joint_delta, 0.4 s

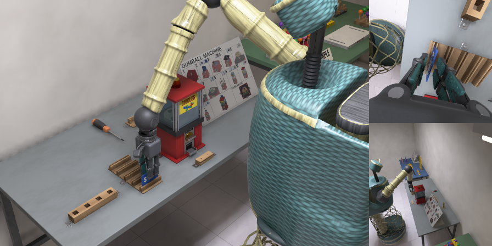R joints 127 -9 43 112 -57 -35 1, 540 170 76, 0 0 -100, 100 -7 0, 24. Torso joints 597. Base. Camera -442 1127 1191, 54 -64 -55, -76 -65 0

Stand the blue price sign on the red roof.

R495491491499494513507500 B500500500
